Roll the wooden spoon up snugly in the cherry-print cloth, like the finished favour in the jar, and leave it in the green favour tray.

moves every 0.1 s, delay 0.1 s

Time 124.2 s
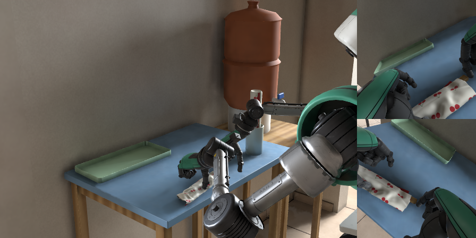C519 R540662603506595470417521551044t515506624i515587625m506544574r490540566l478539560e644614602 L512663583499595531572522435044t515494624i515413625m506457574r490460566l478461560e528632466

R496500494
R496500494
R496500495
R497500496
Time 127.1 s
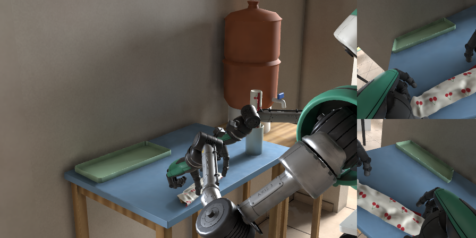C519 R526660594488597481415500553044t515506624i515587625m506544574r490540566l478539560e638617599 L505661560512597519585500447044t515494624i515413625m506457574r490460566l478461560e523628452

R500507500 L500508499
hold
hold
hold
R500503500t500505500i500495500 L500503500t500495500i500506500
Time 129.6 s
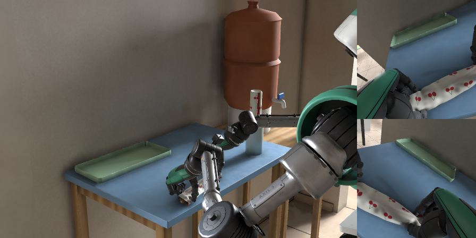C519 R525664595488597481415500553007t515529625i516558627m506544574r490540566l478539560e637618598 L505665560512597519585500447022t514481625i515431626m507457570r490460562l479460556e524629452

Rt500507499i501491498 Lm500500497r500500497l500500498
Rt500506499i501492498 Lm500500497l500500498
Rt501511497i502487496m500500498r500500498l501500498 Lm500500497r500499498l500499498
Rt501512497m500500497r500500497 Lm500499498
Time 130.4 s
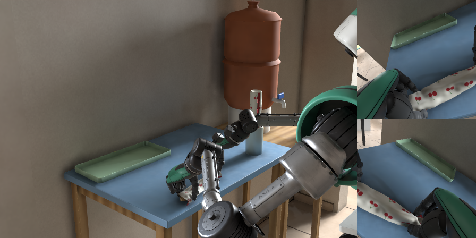C519 R525662595488597481415500553006t514529625i516556627m506544570r490540562l479539556e637618598 L505663560512597519585500447022t516481625i515432626m507456564r490459558l478459553e524629452

R500474503500504501500t502510498m500500497r500501498l500501498e499489506 L495474507500505500500r500499499
R501470507501508502500m500500499 L491470513501508501500
R501469511502510502500 L488470521502510502500
R500472516503512503500 L487472527503511503500
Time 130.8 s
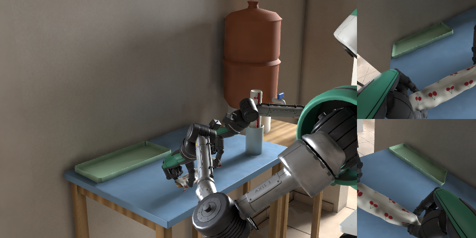C519 R525650598485597484421498561006t514529625i516556627m506544567r491541560l479540554e636613601 L501651565512597519579502439022t516481625i515432626m507456564r490458557l478459553e520624457

R498479519503511503500 L487479529503511503500
R497487519502508503500 L489486526503508503500
R497493514501504502500 L493493518502505502500
R499497507501502501500 L497497508
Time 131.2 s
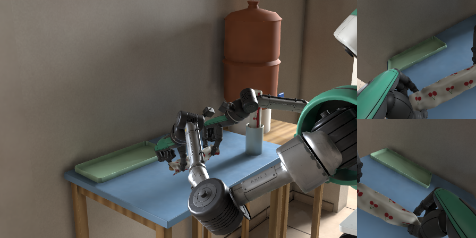C519 R523644605480597488428494570006t514529625i517556627m506544567r491541560l479540554e636612601 L497645574511597520572506430022t516481625i515432626m507456564r490458557l478459553e519622464

Rr499501501l500500501
Rm500500501 L500500499
hold
hold
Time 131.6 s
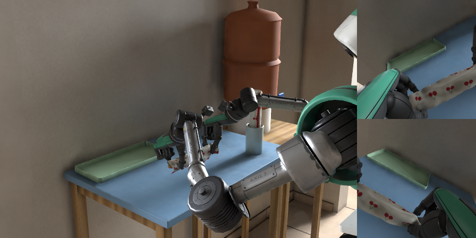C519 R523644605479597489429493570006t514529625i517556627m506544568r490542561l478541555e636612601 L496645576511597520571507430022t516481625i515432626m507456564r490458557l478459553e519621466

hold
hold
hold
hold
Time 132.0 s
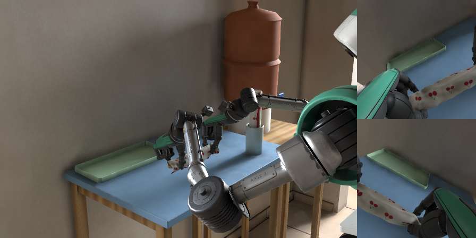C519 R523644606479597489429493570006t514529625i517556627m506544568r490542561l478541555e636612601 L496645576511597521571507430022t516481625i515432626m507456564r490458557l478459553e519621466

B501500500
B505502500
B511504500
B518507500
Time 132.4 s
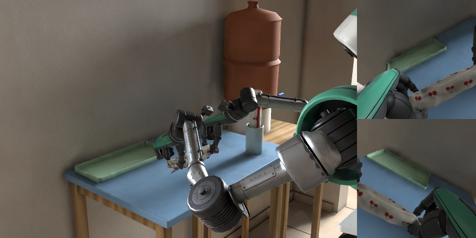C519 R522643606479597489429492570006t514529625i517556627m506544568r490542561l478541555e634612602 L495644576511597521571507430022t516480625i515432626m507456564r490458557l478459553e517621466

B524509500
B529511500
B533512500
B536513500
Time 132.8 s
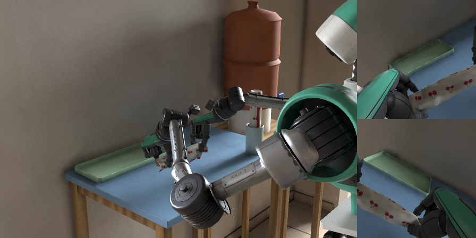C519 R510644611479597489429493570006t514529625i516557627m506544568r490542561l478541555e623612607 L483645581511597521571507430022t516480625i515431626m507456564r490458557l478459553e506621471

Ri501490497 B537514500
B538514500
B537514500
B535513500
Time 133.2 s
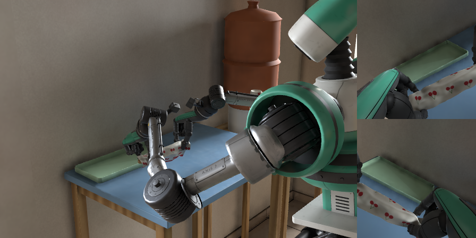C519 R495644617479597489429493570006t514529625i516556627m506544568r490542561l478541555e608612613 L468645587511597521571507430022t516480625i515431626m507456564r490458557l478459553e491621477

B531512500
B527510500
B521508500
B514505500
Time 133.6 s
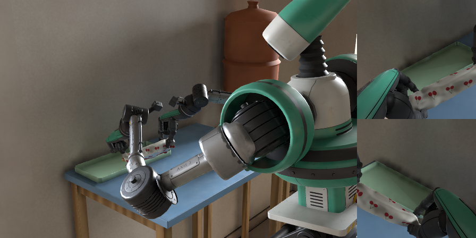C519 R485644621479597489429493570006t515529626i516556627m506544568r490542561l478541555e598612617 L458645591511597520571507430022t515480625i515431626m507456564r490458557l478459553e482621481

B508503500
R502498499
hold
hold
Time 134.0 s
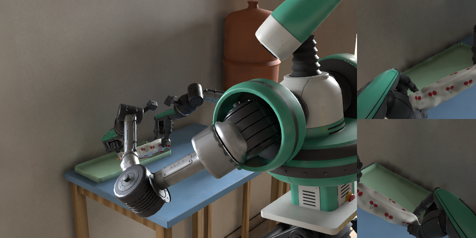C519 R482644622479597489429493570006t515529626i516556627m506544568r490542561l478541555e594612618 L455645592511597520571507430022t515480625i515431626m507456564r490458557l478459553e478621482

hold
hold
hold
hold
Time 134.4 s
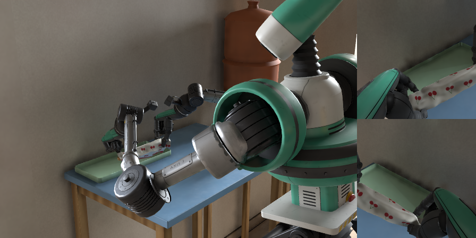C519 R482644622479597489429493570006t515529626i516556627m506544568r490542561l478541555e594612618 L455645592511597520571507430022t515480625i515431626m507456564r490458557l478459553e478621482

hold
R493499508 L493499509501500501500
R485499519501500501500 L485499519
R474499532 L474500532
R468501540 L467502540501500500500
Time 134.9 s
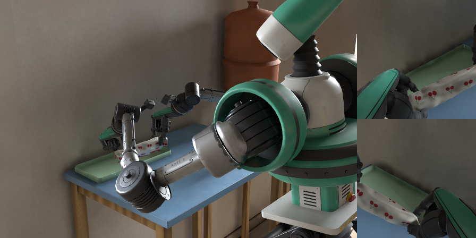C519 R478644627479597489429492570006t515529626i516556627m506544568r490542561l478541555e592611618 L451645597510597521571508430022t515480625i515431626m507456564r490458557l478459553e478621486

R464503544 L464504544
R464506543t501511497i502489497 L465507543
R469510537502501501500m500500499r500500499l500500499 L470511537
R474514530503501502500t501513497i502487496m500500498r500500498 L475515530502500502500
